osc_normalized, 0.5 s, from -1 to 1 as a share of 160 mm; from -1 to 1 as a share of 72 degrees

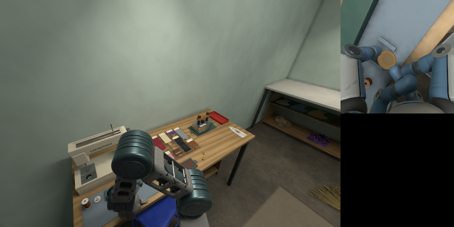R 412 151 5, 32 -4 -95, -94 11 -32, 28, tips 0 -56 157, 21 0 125, 0 -9 142, 23 0 98. Base. Camera 20 123 804, 75 -38 -54, -45 -89 0

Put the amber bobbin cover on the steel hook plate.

[0.142, 0.164, 0.385, 0.004, 0.005, -0.084, 0.83, 0.000, 0.000, 0.000, 0.000, 0.000, 0.000, 0.000, 0.000, 0.000, 0.000, 0.000, 0.000, 0.000, 0.000, 0.000]
